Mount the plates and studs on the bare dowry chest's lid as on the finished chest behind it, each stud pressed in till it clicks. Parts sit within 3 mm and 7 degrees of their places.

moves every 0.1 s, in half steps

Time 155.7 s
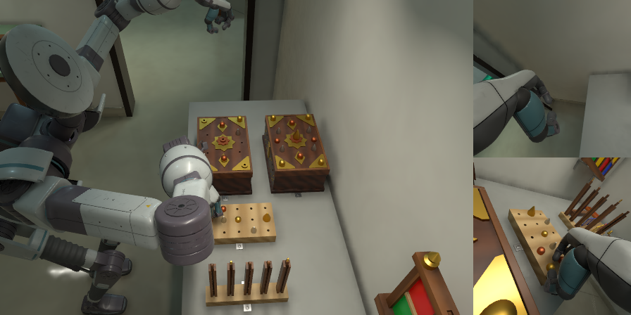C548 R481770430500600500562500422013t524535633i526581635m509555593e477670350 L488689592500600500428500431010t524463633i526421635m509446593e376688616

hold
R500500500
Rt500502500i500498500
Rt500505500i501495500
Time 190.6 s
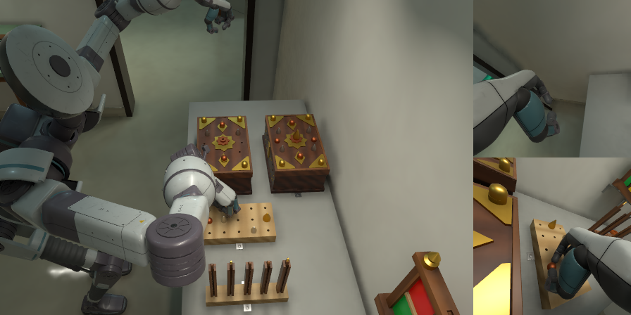C548 R494771431500600500585500448005t524538633i527574635m509554592e473672340 L487689592500600500428500431010t524463633i526421635m509446593e376689616

Rt501512494i502489494
Rt502515494i503487494m500500496
Rt501511496i502490496m500500496
Rt501507498i501494498m500500496
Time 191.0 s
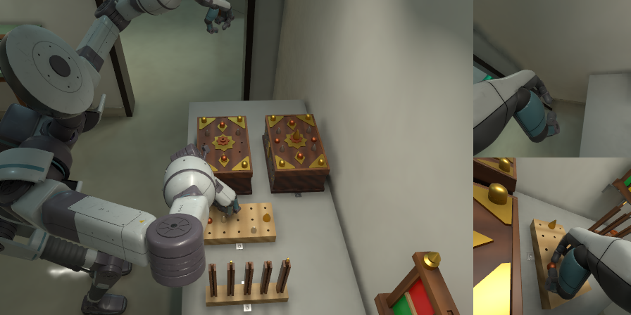C548 R494771431500600500585499448005t524538633i528574635m509554587e473672340 L487689592500600500428500431010t524463633i526421635m509446593e376689616

Rm500500496
Rm500500496
R500496500m500500496
R500478500e494480498
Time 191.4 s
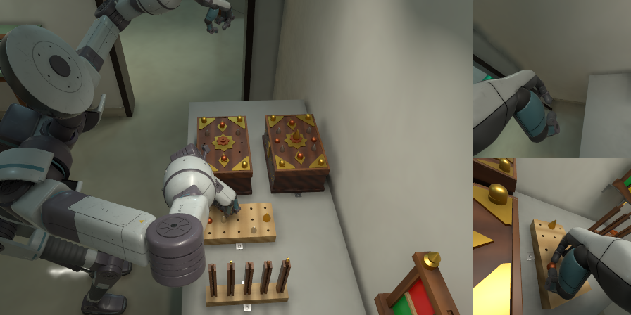C548 R494771431500600500585499448005t524539633i527574636m509554582e473672340 L488689592500600500428500431010t524463633i526421635m509446593e376689616

R500454500m500501498e488468498
R498432506500506500500t501507497i501493497m500501498e486456495
R496420512500514500500t501506497m500502498e490454508
R493414530500520500500t501507497e499452532
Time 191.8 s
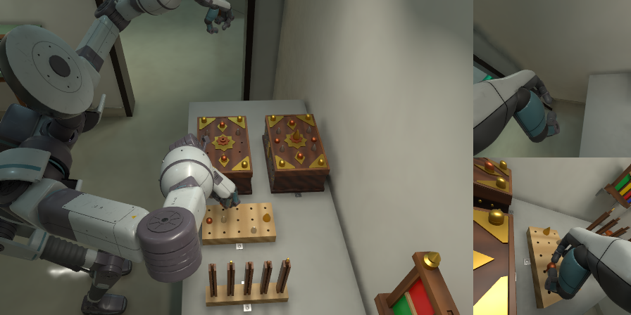C548 R493761431501600500584500445005t524539633i527574636m509555579e470664340 L487689592500600500428500431010t524463633i526421635m509446593e376689616

R488412550500522500500t501509496i502492495e508450558
R480424567500522502500t501510496i502490495e515454581
R475434581500524502500t501511495i502489494e521460595
R471450589498524500500t501513494i502488493e524470609
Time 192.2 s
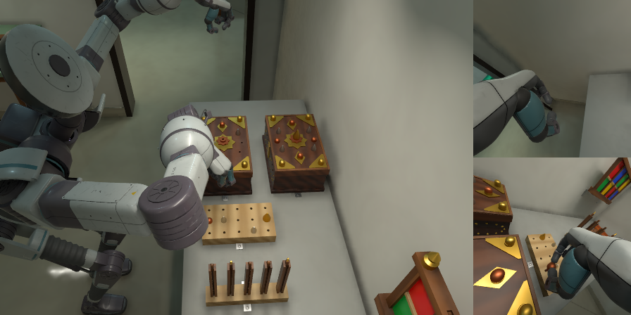C548 R489743444500600500573500431006t524539634i527574636m509556579e473655354 L487689592500600500428500431010t524463633i526421635m509446593e376688616

R471458593498524500500t501514494i502487493e520470615
R468470597500524502500e516476617
R468476599500524502500
R466486601500522500500
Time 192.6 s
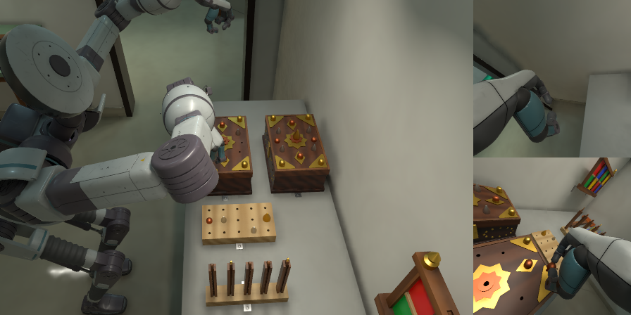C548 R482736464500600500560500420005t524539634i527574636m509556579e476650378 L488689592500600500428500431010t524463633i526421635m509446593e376689616

R466494601500522500500
R466504601500522500500e504508616
R469514593500522500500e498510612
R475524573502518500500
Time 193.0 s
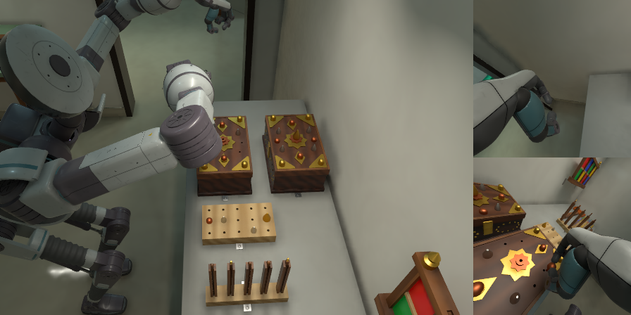C548 R475736484501600499546499411005t524539634i527574636m509556579e477651403 L488689592500600500428500431010t524463633i526421635m509446593e376689616

R484530549502514500500
R493522522
hold
R500500498
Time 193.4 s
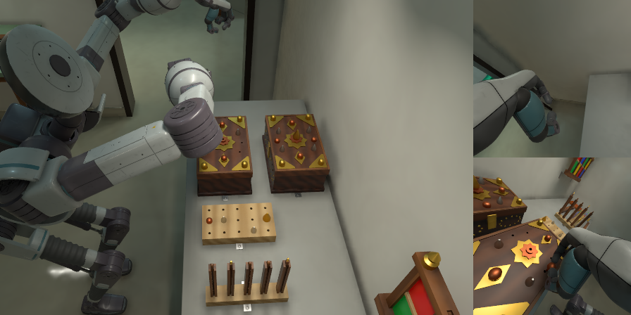C548 R473741491501600499540499408005t524539634i527574636m509556579e477654411 L488689592500600500428500431010t524463633i526421635m509446593e376689616

Rt502510495i502490495
Rt501506497i501494497
hold
hold
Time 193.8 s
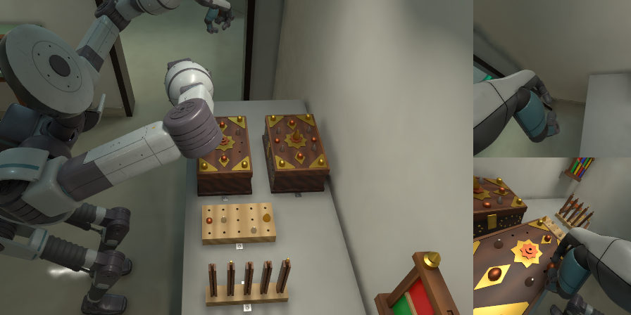C548 R473741491501600500540500408006t524538634i527574636m509556579e477654411 L487689592500600500428500431010t524463633i526421635m509446593e376689616

hold
R500508500e506514500
R502516500500502500500e512528496
R502522500
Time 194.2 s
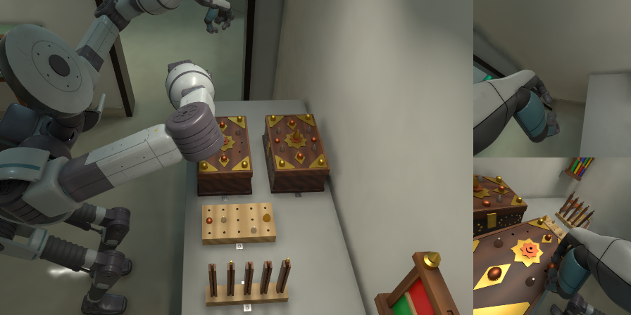C548 R473743491501600500539500408006t524538634i527574636m509556579e479657410 L487689592500600500428500431010t524463633i526421635m509446593e376688616

R502522500
R500512500
R498504500
hold
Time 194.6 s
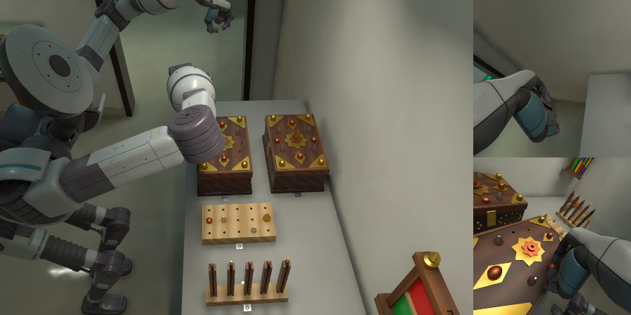C548 R474745491501600500539500408006t524538634i527574636m509556579e479659411 L488689592500600500428500431010t524463633i526421635m509446593e376689616

hold
R500518500t501508497i502492496e510528498
R500536500t501511495i502489494e516548501
R500544500t502513494i503487493e518558501
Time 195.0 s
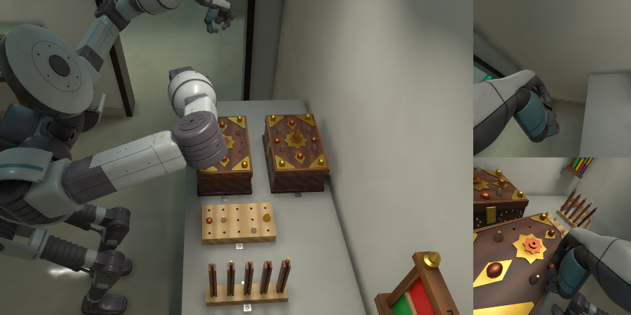C548 R473749490501600500539499408006t524538633i527574635m509556579e481664411 L487689592500600500428500431010t524463633i526421635m509446593e376689616

R500538502t501512495i502488494e512542502
R500530502t501514494i502487494
R502526502t502516493i502485493
Rt503519493i503483492
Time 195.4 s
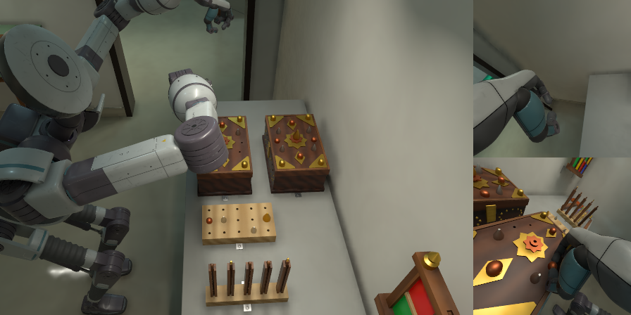C548 R473751490502600500539499408006t523538632i527574634m509556579e482668411 L487689592500600500428500431010t524463633i526421635m509446593e376688616

Rt503521491i504481490
R502520502t503517493i503484492
R502514502t501506498i501494498
R502506502t500499500i500500499
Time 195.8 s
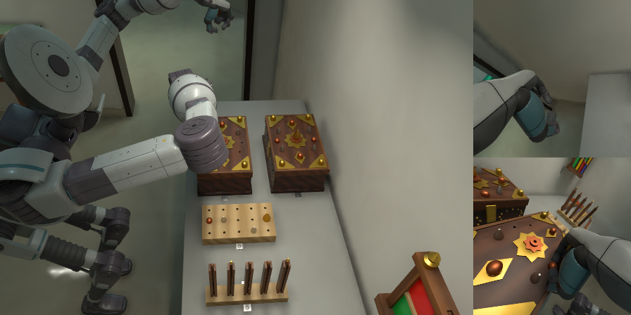C548 R473751490502600500540499408006t523538632i527574634m509556579e482668411 L487689592500600500428500431010t524463633i526421635m509446593e376689616

R502504502i500501500
Rt500498500i500501500
Ri500501500
Rt500496500i499503500
R500496500t500495501i499505501
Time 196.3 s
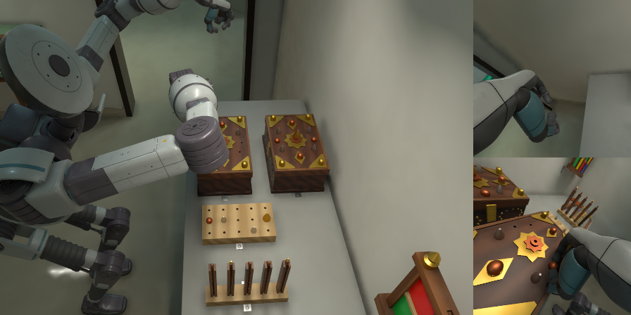C548 R474751491501600500539500408010t523536632i527576633m509556579e482668411 L487689592500600500428500431010t524463633i526421635m509446593e376689616

R498490502t500495501
R498490502i499504501m500499502
Rt501501500m500499507
Rt501503500m500498509
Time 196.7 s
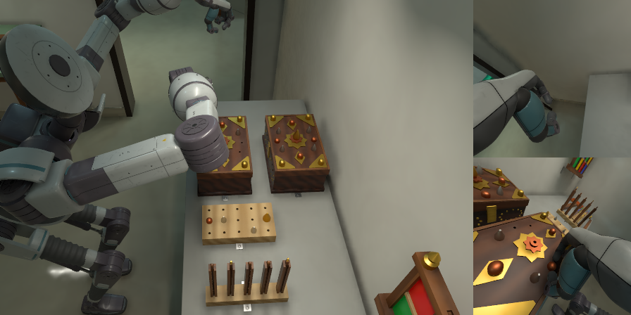C548 R473749491501600500540500408016t523531633i526581635m509555581e482667411 L487689592500600500428500431010t524463633i526421635m509446593e376688616

Rt501501501i500499501m500500512
Rt501503501i501496501
Rt500505500
Rt500505500i500495500
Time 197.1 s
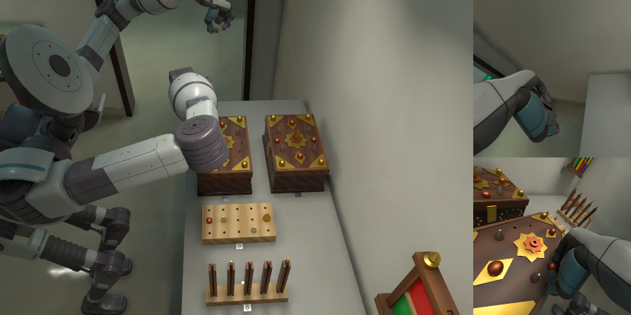C548 R473749491501600500540500408011t524535634i527578636m509555593e482667411 L488689592500600500428500431010t524463633i526421635m509446593e376688616

Ri500495500
Rt500502500i500495500
Rt500502500i500500499
Rt500503500
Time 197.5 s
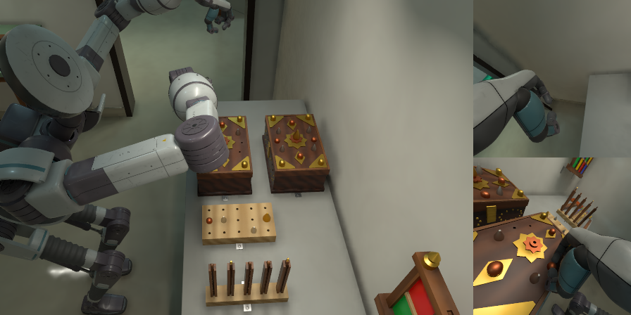C548 R473749491501600500539500408006t524539634i526575636m509555593e482667411 L488689592500600500428500431010t524463633i526421635m509446593e376688616

Rt500501499i500497498
Rt501505497i502491497m500500497
Rt501510495i502486495m500499496
Rt502512494i503485493
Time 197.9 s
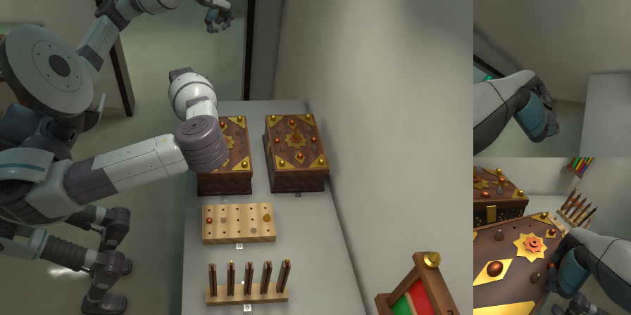C548 R473749491501600500539500408005t524539633i527574635m509555590e482667411 L488689592500600500428500431010t524463633i526421635m509446593e376688616

Rt502514494m500500496
Rm500500496
Rm500500496
Ri502485493m500500496
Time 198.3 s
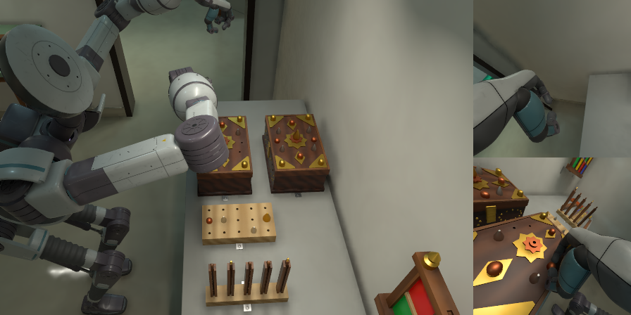C548 R473749491501600500539500408004t524539633i527574636m509554586e482667411 L487689592500600500428500431010t524463633i526421635m509446593e376688616

hold
R500504502t502517492i503483491m500500496
R500520502t503525486i505475485
R500534502t504528483i506473482m500501497
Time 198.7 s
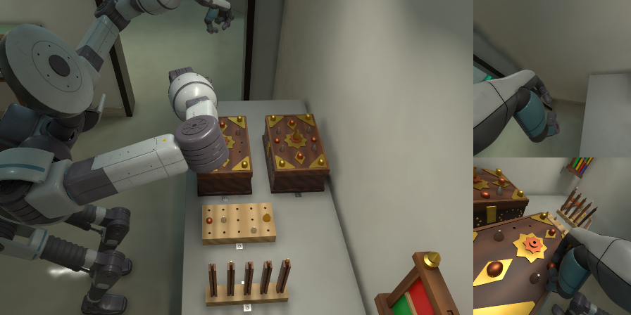C548 R473749491501600500539499408004t524539633i527574636m509554581e482667411 L487689592500600500428500431010t524463633i526421635m509446593e376688616

R500536502t504528484m500501498
Rm500501498
hold
hold
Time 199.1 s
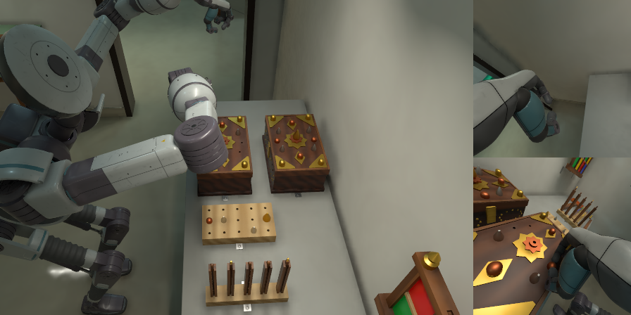C548 R473750491502600500539500408005t524539632i527574635m509555579e482668411 L487689591500600500428500431010t524463633i526421635m509446593e376688616

R502522502
R502510502
R502502502
R500498502
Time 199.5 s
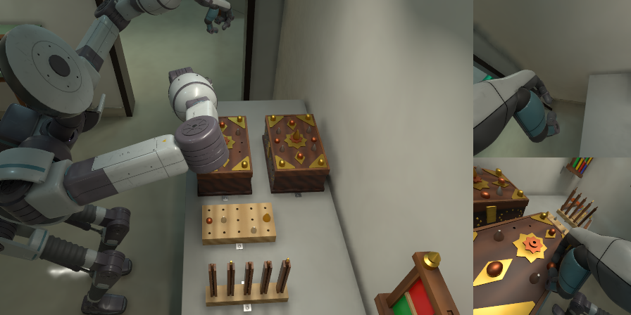C548 R473749491501600500539500408005t524539634i527574636m509555579e482668410 L487689592500600500428500431010t524463633i526421635m509446593e376689616

R500496502
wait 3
R500496502
hold
hold
Ri506472481
hold
hold
Rt502515492i503485491
R500498502t500500499i500499500
Rt500499500i500501500
hold
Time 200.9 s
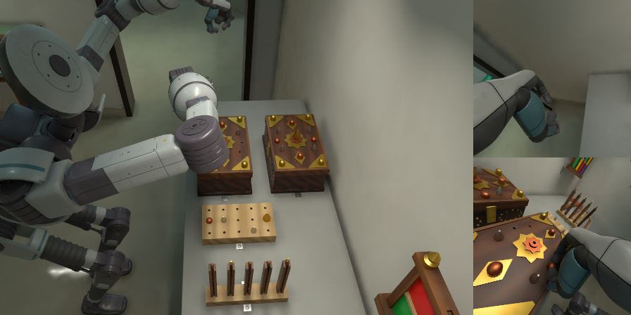C548 R473749491501600500539500408005t524539634i527574637m509555579e482667411 L488689592500600500428500431010t524463633i526421635m509446593e376688616

Rt500498500i500501499
Rt500498500i500501499
Rt500495500i499505500m500500501
Rt500494499i499509499m500499506
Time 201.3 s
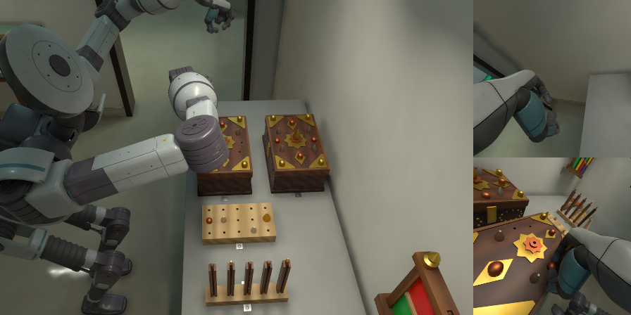C548 R473749491501600500540500408009t524537634i526577636m509555579e482667411 L487689592500600500428500431010t524463633i526421635m509446593e376688616

Rt500496499i499506499m500500507
Rm500500507
Rt500501500m500500507
Rm500500506
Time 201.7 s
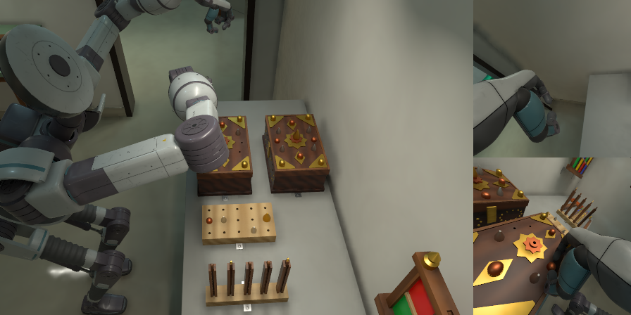C548 R473749491501600500540500408015t524533633i526583635m509555589e482667411 L487689592500600500428500431010t524463633i526421635m509446593e376688616

R500486498m500500505e492472498
R502462498e480438499
R503448480e471410485
R504454446e472410451
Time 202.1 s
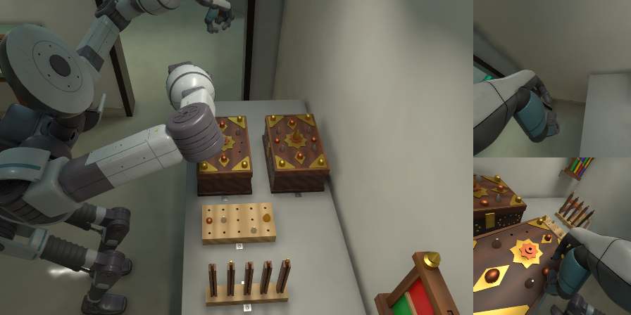C548 R474742488501600500540499408014t524534633i526583635m509555592e479657410 L488689592500600500428500431010t524463633i526421635m509446593e376689616

R509470412i500499500e485442417
R512486396500500502500t501503499i501496499m500500499e496474400
R514500392t500501500i500499500m500500501e500492396
R512508394t501504499i501496499m500499498e498498398
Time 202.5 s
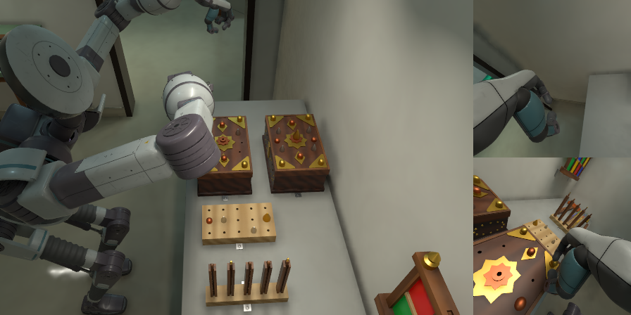C548 R476739467500600500540500408012t524536633i526581635m509555592e477648390 L488689592500600500428500431010t524463633i526421635m509446593e376689616

R512514396t500499501i500501501m500500501e494500398
R510518396
R510522396
R510528398
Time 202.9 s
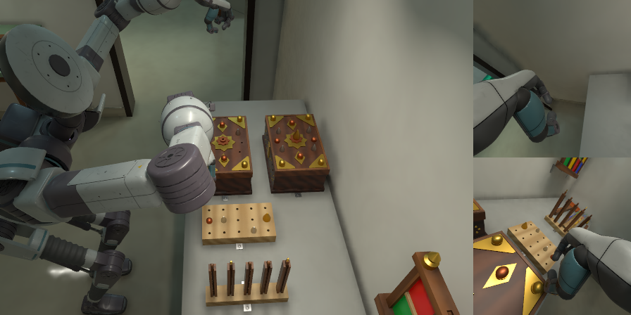C548 R478743445500600500540500408013t524535634i526581636m509555593e475650369 L487689592500600500428500431010t524463633i526421635m509446593e376689616

R512534400e483520407
R512540404e481522411
R509550410e483528419
R507564418e487536427
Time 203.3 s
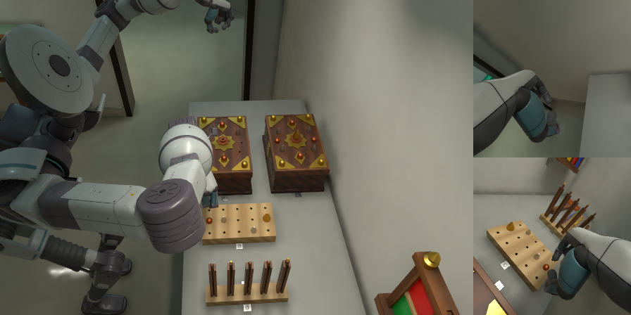C548 R481753426500600500540500408013t524535634i526581636m509555593e471655349 L487689592500600500428500431010t524463633i526421635m509446593e376689616

R504568436
R503564462
R503544484
R500522496
